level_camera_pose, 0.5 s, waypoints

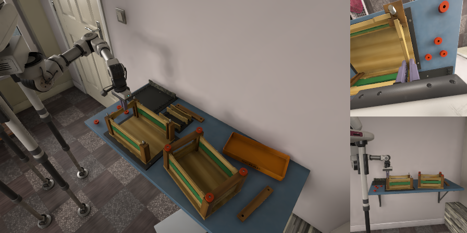R -271 742 824, 0 100 -1, -75 0 66, 7. Base. Camera 873, 0 70 71, 100 -1 0
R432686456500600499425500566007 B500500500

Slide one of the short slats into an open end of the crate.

R432706456500600499425500566000
